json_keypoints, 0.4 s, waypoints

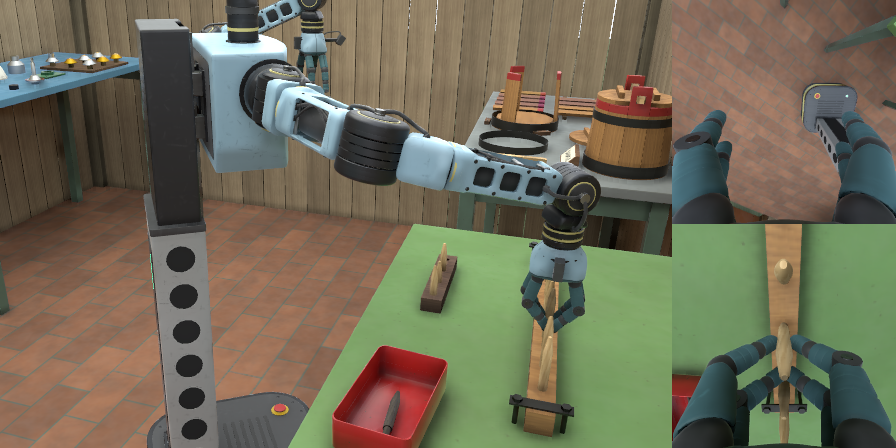R 424 -569 98, 0 0 -100, 81 -58 0, 9, tips 18 -13 130, 19 13 131, -19 8 128, -19 -5 128. L 308 396 305, 0 0 -100, 0 -100 0, 112, tips 19 66 131, 19 -66 131, -19 -66 131, -19 66 131. Base. Camera -198 -1351 642, 29 88 -38, 95 -31 1
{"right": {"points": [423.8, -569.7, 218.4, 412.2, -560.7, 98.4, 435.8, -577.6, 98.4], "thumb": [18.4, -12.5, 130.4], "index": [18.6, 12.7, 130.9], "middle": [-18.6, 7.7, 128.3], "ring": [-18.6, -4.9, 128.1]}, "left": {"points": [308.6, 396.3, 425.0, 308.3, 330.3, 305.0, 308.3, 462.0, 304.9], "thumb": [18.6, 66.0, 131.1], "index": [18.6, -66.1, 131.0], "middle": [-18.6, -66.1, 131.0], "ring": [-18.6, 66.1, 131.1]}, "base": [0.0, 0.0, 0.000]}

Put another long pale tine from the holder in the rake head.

{"right": {"points": [423.5, -569.0, 205.7, 415.5, -562.7, 85.7, 431.8, -574.3, 85.7], "thumb": [18.4, -5.8, 128.1], "index": [18.6, 0.7, 126.0], "middle": [-18.6, 2.6, 126.3], "ring": [-18.6, 0.2, 126.4]}, "left": {"points": [308.5, 396.5, 424.9, 308.3, 330.5, 305.0, 308.3, 462.2, 304.8]}, "base": [-0.1, 0.1, 0.000]}
